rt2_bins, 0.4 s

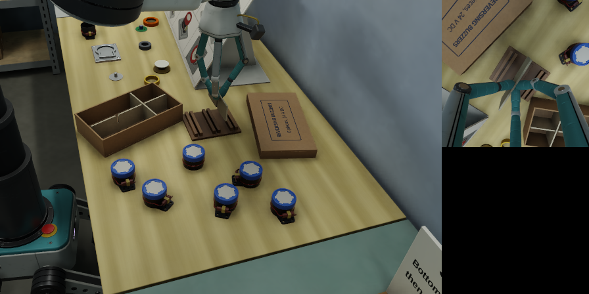R 525 -121 81, 1 0 -100, -97 -23 -1, 0, tips 0 -7 199, 4 3 199, -4 3 199. Base. Camera 370 -902 624, 16 74 -66, 98 -16 6

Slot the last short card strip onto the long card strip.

0 65 125 139 129 127 155 223 128 128 128 128 128 128 128 128 128 128 128 128
